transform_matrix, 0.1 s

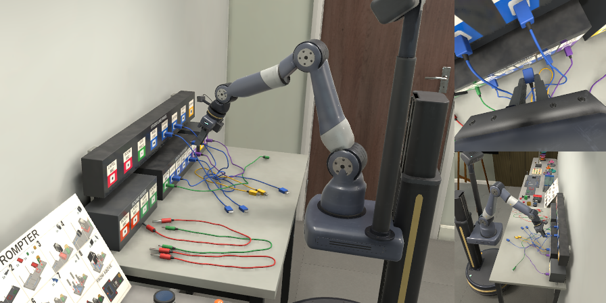R 603 -116 148, 46 -7 -88, -13 -99 1, 19. Base. Camera 92 1609 758, 21 -92 -34, -97 -24 3
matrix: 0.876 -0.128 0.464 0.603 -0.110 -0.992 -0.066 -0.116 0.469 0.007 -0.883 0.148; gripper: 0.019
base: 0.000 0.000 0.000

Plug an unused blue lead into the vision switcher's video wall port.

matrix: 0.883 -0.006 0.470 0.608 -0.006 -1.000 -0.001 -0.116 0.470 -0.002 -0.883 0.095; gripper: 0.000
